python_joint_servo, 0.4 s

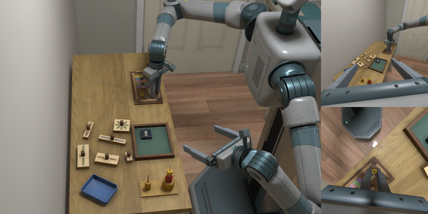R joints 68 47 -84 121 -108 89 -56, 492 -216 41, 0 0 -100, 77 64 0, 19. L joints -8 53 44 133 -65 79 -23, 409 339 328, 45 -79 -40, -86 -52 5, 128. Torso joints 755. Base. Camera 719 1203 1319, -13 -71 -69, -99 13 6
right.servo_j([1.192, 0.822, -1.469, 2.119, -1.888, 1.551, -0.976])
right.gripper.move(0.019)
left.servo_j([-0.142, 0.925, 0.771, 2.322, -1.126, 1.386, -0.400])
left.gripper.move(0.128)
torso.move(0.755)
base.move(0.000, 0.000, 0.000)

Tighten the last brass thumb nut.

right.servo_j([1.118, 0.814, -1.373, 2.120, -1.909, 1.611, 0.045])
right.gripper.move(0.014)
